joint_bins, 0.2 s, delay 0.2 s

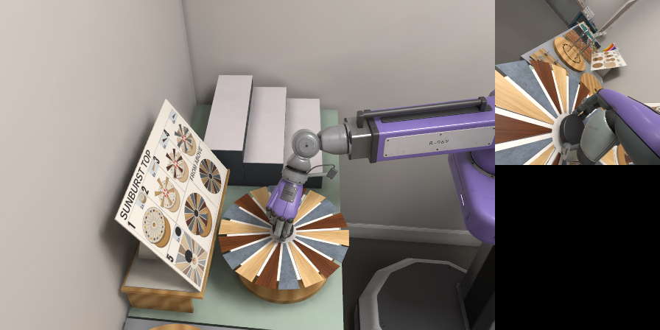R joints -10 86 29 34 -66 -80, 593 190 155, 17 -4 -99, 21 98 0, 49, tips 15 13 122, 24 76 123, 6 77 123, -8 29 64, -17 31 57. Torso joints 691. Base. Camera 555 944 1109, 12 -71 -69, -99 -12 -4

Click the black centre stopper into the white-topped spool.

128 128 128 128 128 128 93 128 128 128 128 128 128 128 128 128 128 128 128 128 128 128 128 128 128 128
